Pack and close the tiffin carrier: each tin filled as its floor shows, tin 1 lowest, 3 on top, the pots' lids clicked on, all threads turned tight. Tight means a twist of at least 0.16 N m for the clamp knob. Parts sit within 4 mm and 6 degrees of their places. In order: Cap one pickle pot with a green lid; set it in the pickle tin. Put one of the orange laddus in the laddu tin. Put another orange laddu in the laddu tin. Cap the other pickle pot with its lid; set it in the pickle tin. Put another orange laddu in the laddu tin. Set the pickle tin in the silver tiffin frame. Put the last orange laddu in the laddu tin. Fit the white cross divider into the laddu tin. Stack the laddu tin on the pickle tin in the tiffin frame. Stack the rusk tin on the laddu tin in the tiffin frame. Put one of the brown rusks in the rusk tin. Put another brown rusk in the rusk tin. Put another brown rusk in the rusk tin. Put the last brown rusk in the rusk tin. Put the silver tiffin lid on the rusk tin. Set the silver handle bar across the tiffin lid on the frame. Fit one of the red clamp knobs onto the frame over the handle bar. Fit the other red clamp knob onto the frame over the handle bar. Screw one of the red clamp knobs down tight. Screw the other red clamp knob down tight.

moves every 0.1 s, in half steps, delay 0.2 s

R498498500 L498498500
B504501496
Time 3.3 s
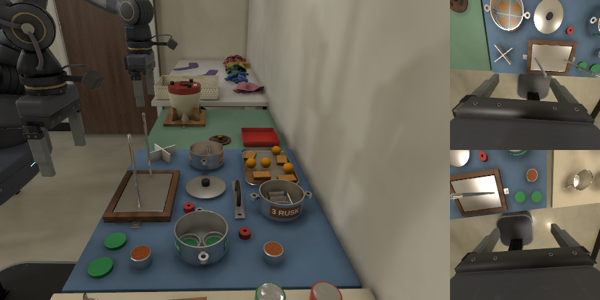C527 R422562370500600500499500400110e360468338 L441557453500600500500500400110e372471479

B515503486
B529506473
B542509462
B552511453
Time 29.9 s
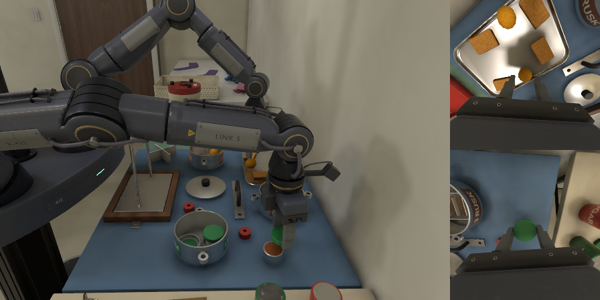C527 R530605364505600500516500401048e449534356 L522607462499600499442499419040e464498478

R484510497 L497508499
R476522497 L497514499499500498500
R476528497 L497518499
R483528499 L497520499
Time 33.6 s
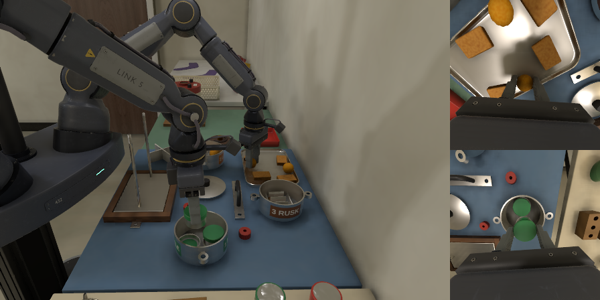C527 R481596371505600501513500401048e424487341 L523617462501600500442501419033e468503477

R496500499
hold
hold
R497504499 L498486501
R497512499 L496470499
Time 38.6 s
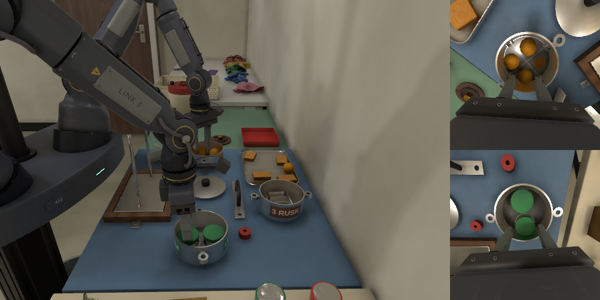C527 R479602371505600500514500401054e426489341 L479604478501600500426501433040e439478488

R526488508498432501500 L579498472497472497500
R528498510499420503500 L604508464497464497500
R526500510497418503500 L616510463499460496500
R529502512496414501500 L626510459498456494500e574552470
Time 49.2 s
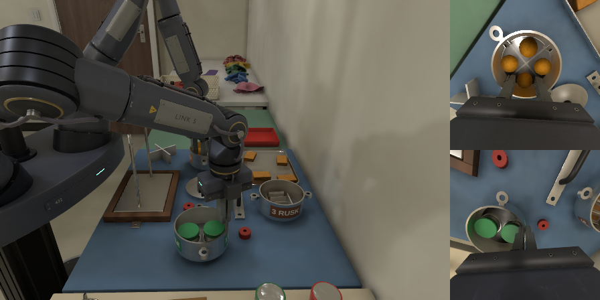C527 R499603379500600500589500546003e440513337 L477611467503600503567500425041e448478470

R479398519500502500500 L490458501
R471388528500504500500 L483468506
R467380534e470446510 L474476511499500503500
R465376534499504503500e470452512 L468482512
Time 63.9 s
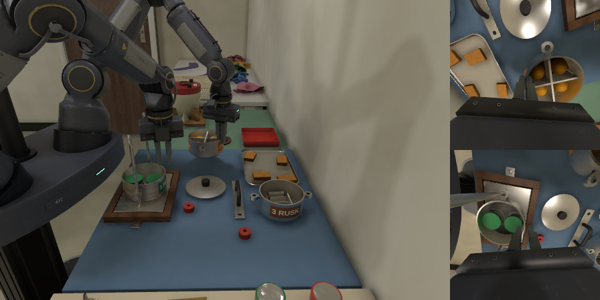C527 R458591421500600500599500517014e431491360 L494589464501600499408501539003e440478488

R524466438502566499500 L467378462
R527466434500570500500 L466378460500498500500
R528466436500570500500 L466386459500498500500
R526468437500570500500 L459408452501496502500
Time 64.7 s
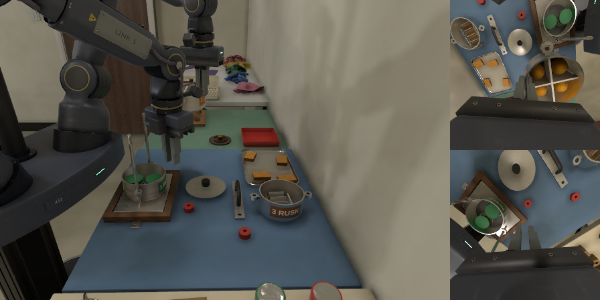C527 R469578397500600501573500431014e419481348 L480550446501600500406501535003e415467485

R524470444499562498500e484488488 L429496416501498502500
R518474450498554501500 L438498425
R516476457500546500500 L446498438499498503500
R514482464500538500500 L456498449
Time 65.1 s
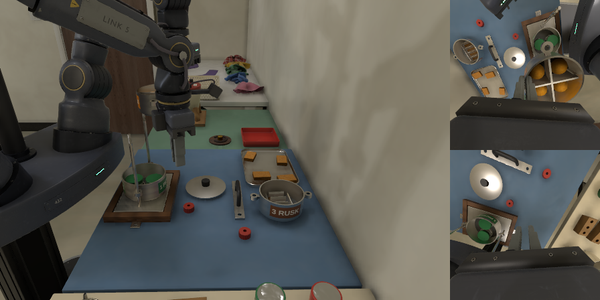C527 R475571384500600500529500404014e415478345 L464548426501600500406501533003e415466483

R510486474500530500500 L467498462
R507490481500520500500 L477498474500500500500
R505492488499514498500 L484498484
hold
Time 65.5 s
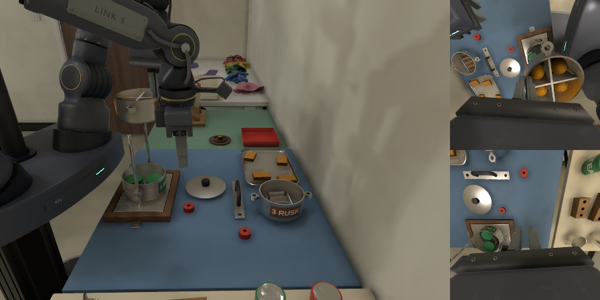C527 R477568378500600500507500400014e414477344 L457548418501600499405501532003e417466481

R499498498500502500500 L497498499501500502500
hold
hold
hold
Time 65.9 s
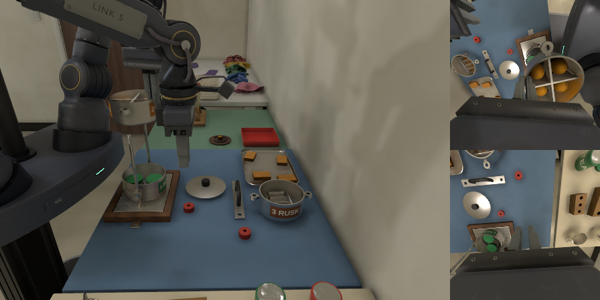C527 R478568377500600500503500400014e414477344 L456549416501600499405501532003e418466481

hold
R497498503
hold
hold
hold
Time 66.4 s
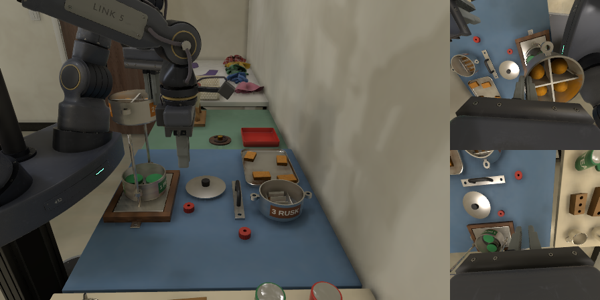C527 R478568377500600500503500400014e414477344 L456549416501600499405501532003e418466481

L496506499
L496516499501498502500
L497532499
L498542501501498502500
L496542501
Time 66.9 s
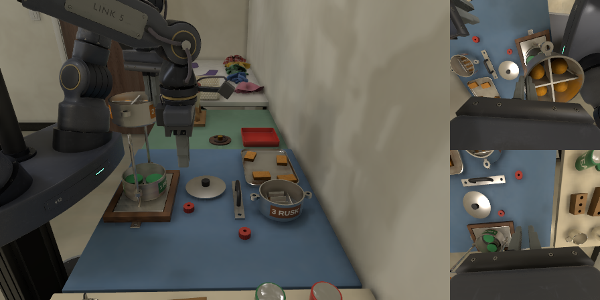C527 R478568377500600500503500400014e414477344 L456553416500600500405500531003e420466480

L496536501
L498528501
L498522501
L497514499
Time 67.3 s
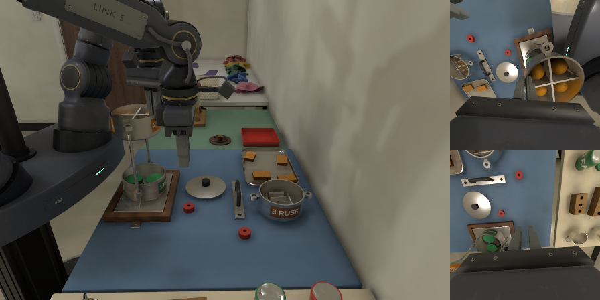C527 R478568377500600500503500400014e414477344 L456561416500600500405500531003e424467479

L496508499
hold
L498498501
hold
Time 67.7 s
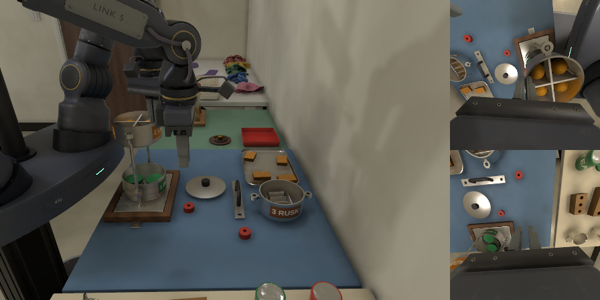C527 R478568377500600500503500400014e414477344 L456564416500600500405500531003e425467478

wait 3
L498506501
L498520501
L498540501e529512493
L497556499500498500500e541516489
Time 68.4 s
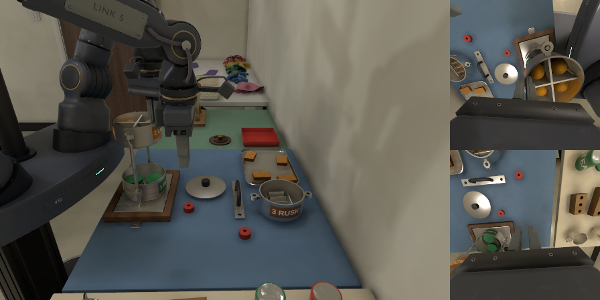C527 R478568377500600500503500400014e414477344 L456565416500600500405500531003e427468478

L498566501
R498498501 L498564501500500500500
L496558501
L496552501
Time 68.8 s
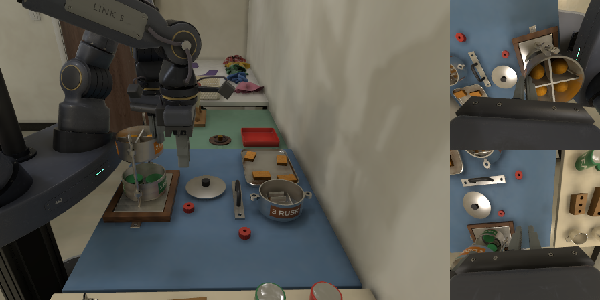C527 R478568377500600500503500400014e414478344 L456578417500600500405500530003e436471474

L497540499
L498532501
L498520501
L498510501
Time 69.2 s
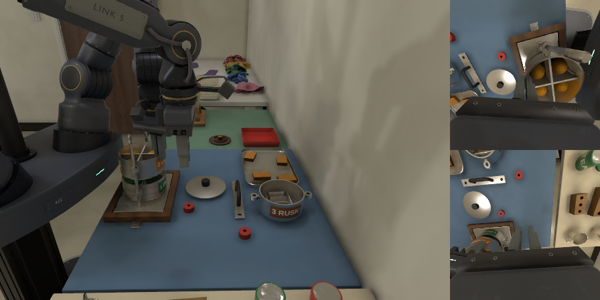C527 R478568377500600500503500400014e414478344 L456589416500600499405501530003e442475470

hold
hold
hold
L497500499500500500511
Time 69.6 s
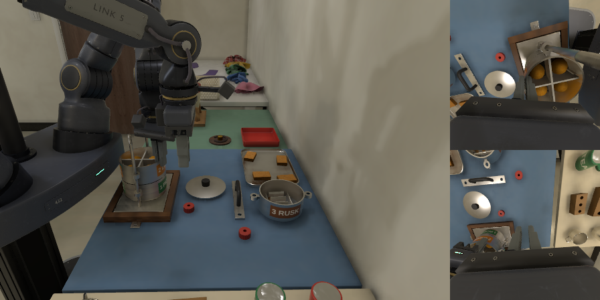C527 R478568377500600500503500400014e414478344 L456591417500600500405501530003e444475469

hold
hold
hold
hold
hold
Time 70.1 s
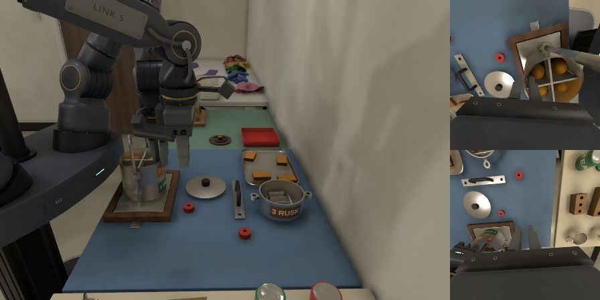C527 R478568377500600500503500400014e414478344 L456591416500600500405500530014e444475469

hold
L498498501
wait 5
L498500501
hold
hold
hold
L498486501
L500470500
L504456501499496498500
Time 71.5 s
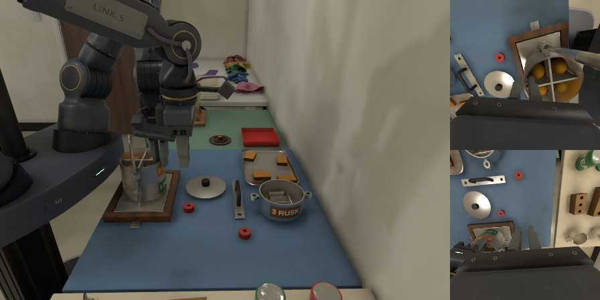C527 R478568377500600500503500400014e414478344 L456590417500600500405500530014e443475469

L513452502500492500500
L534468502500480500500
L559488502500468500500
L586510506500454500500
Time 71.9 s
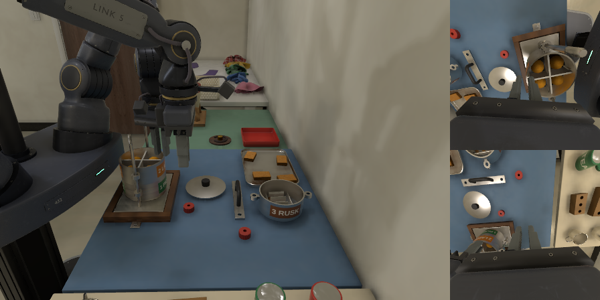C527 R478568377500600500503500400014e414478344 L460582417501600499403501523014e438472473

L609520507500440500500
L625526508500430500500
L629526509500428500500
L637528508500426500500
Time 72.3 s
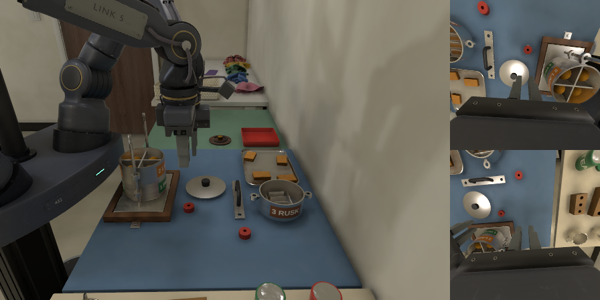C527 R478568377500600500503500400014e414478344 L482585418500600500402500482014e447478470

L635528509499426498500
L635528509501426497500e565564466
L631526508501428497500
L620524507499434498500
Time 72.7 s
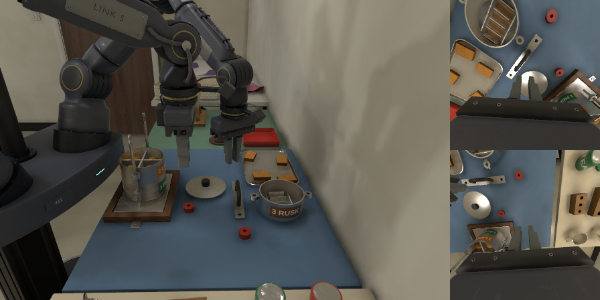C527 R478568377500600500503500400014e414477344 L511592420500600500425500433014e461490463

L607520505499442498500
L587516503499452498500
L568514501499462498500
L545508502499474498500
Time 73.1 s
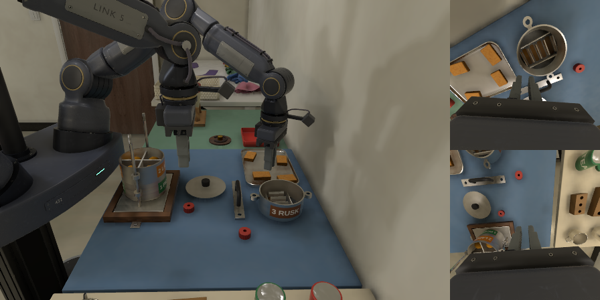C527 R478568377500600500503500400014e413477344 L534596422500600500460500408014e471504456

L523504501500486500500
L511500501500494500500
hold
hold
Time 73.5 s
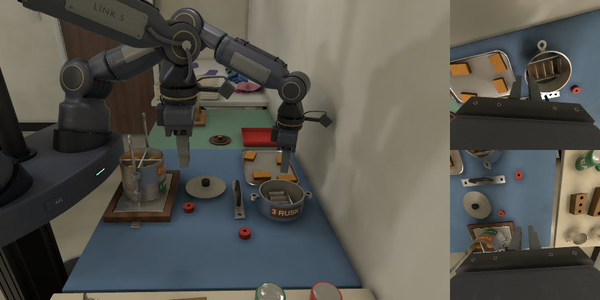C527 R478568377500600500503500400014e413477344 L541598423500600500473500404014e474511453

hold
L497506499
L497518497501500497500
L497532497
L497538497
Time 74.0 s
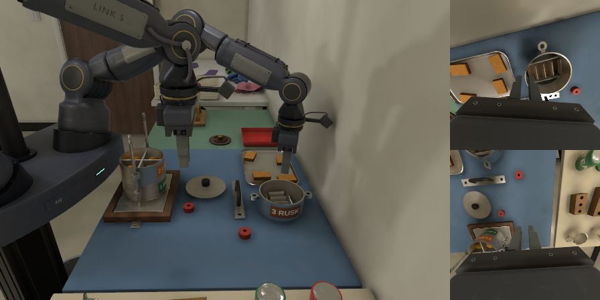C527 R478568377500600500503500400014e413477344 L541600422500600500473500404014e475511453

L498536501
L498530501
L498520501
L497512499
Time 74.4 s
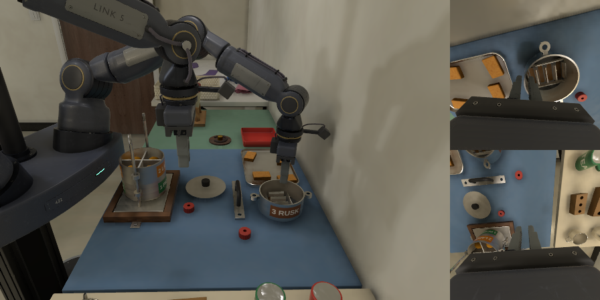C527 R478568377500600500503500400014e414477344 L541608422501600500473501404014e476515452

hold
hold
hold
L498498501
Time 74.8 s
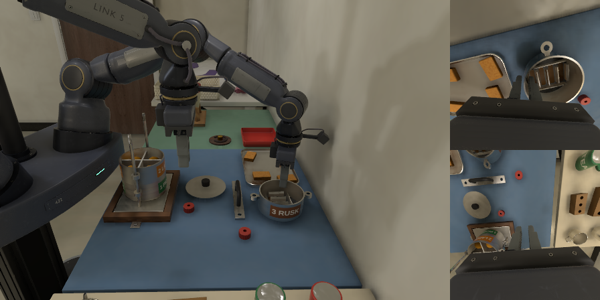C527 R478568377500600500503500400014e413477344 L541609422501600500473501404014e476516451

L498498501500500500486
hold
hold
hold
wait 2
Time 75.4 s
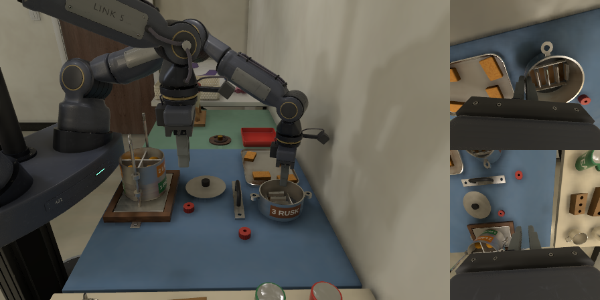C527 R478568377500600500503500400014e413477344 L541609422501600500473501404003e476516452

L497490499
L497482499
L497466499
L494452502
L485434500498508501500
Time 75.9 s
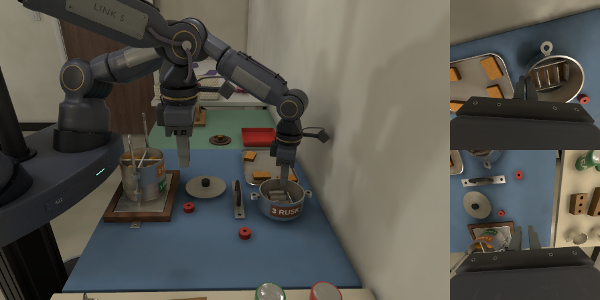C527 R478568377500600500503500400014e413477344 L541607422501600501473501404003e476514452

L474422498498518501500
L457414497500530500500
L442410496500540500500
L431400495500546500500
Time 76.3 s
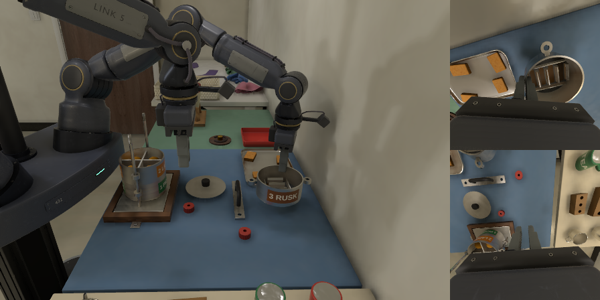C527 R478568377500600500503500400014e413477344 L538593422501600500464500407003e470503455

L427396496500550500500e447430538
L425392495500554500500
L421396496501554502500
L412402493501556502500
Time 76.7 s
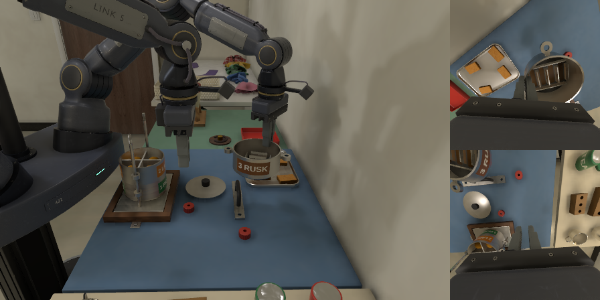C527 R478568377500600500503500400014e414477344 L523572421502600500434501425003e458487463

L399412493500558500500
L386432493500558500500
L380454493501558502500
L375472490501558502500
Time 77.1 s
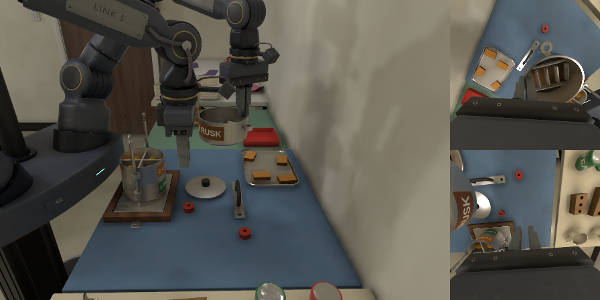C527 R478568377500600500503500400014e414477344 L504553420502600500409502458003e443475470

L379488491499552503500
L384496491499548503500
L397498493501542502500
L412498495501536502500
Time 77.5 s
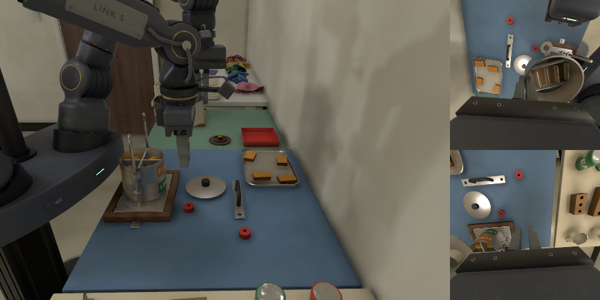C527 R478568377500600500503500400014e414477344 L479548418502600499400502497003e428468477

L425498495501530502500
L442500496501524502500
L453500496500520500500
L468498498500514500500
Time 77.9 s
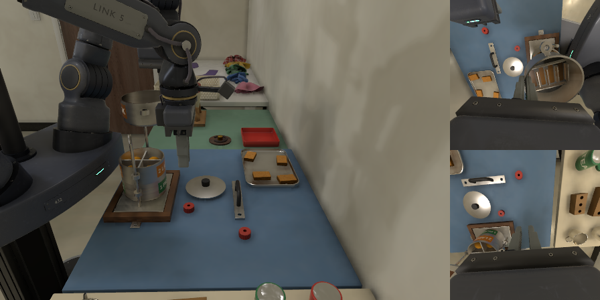C527 R478568377500600500503500400014e414477344 L461548417501600499402501522003e419466480

L481496500501508502500
L489498499
hold
hold
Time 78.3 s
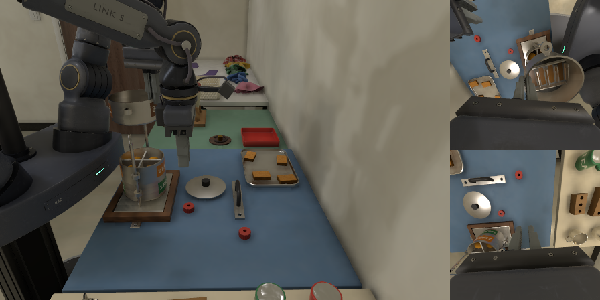C527 R478568377500600500503500400014e414477344 L456548416500600499405501531003e417466481

hold
L500508500
L500518500
L500532500500502500500
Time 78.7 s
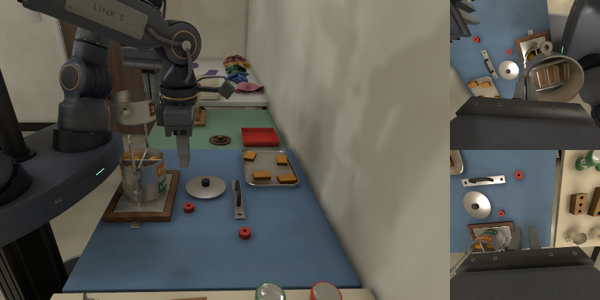C527 R478568377500600500503500400014e414477344 L456549416500600499405501531003e418466481

L500542500
L498544501
L498538501
L497530499
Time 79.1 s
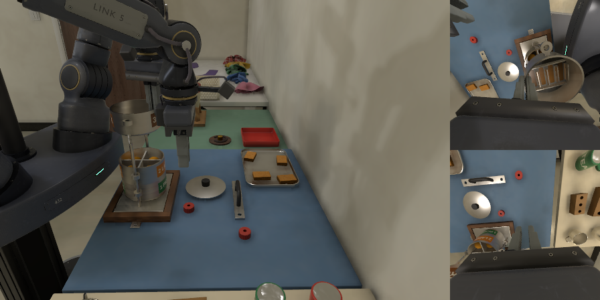C527 R478568377500600500503500400014e414477344 L456558416500600499405501532003e421467479

L497522499
L498514501
L498508501
hold
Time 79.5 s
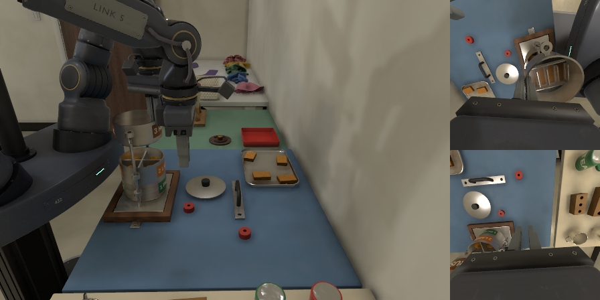C527 R478568377500600500503500400014e414477344 L456563416501600499405501532003e424467478

hold
hold
L498510501
L498522501
L496538499
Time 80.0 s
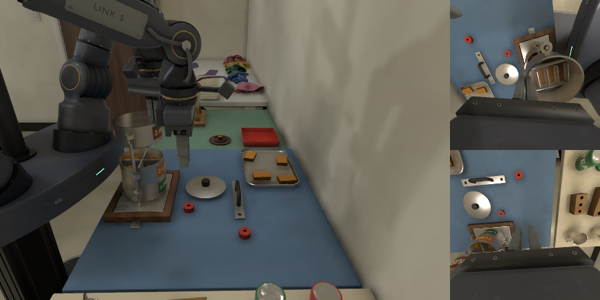C527 R478568377500600500503500400014e414477344 L456564416501600499405501532003e425467478

L496548499
L497548499
L498536501
L496524501
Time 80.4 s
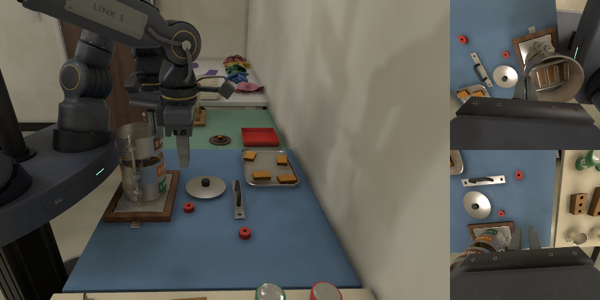C527 R478568377500600500503500400014e414477344 L456574416501600499405501532003e431469475

L496514501
hold
L498500501
hold
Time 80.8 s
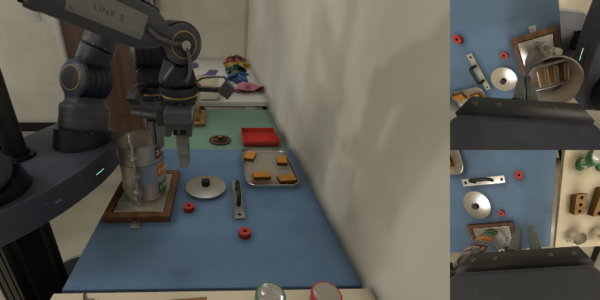C527 R478568377500600500503500400014e414477344 L456578416501600499405501532003e433470473

hold
L497498499500500500511
hold
hold
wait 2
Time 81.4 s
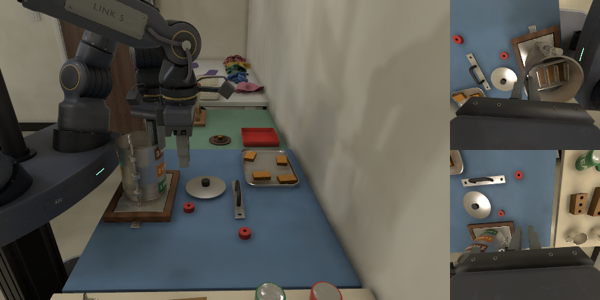C527 R478568377500600500503500400014e414477344 L456578416501600499405501532014e433470473

hold
L498486501500500500529
L498472501
L500458500
L505454503500496500500
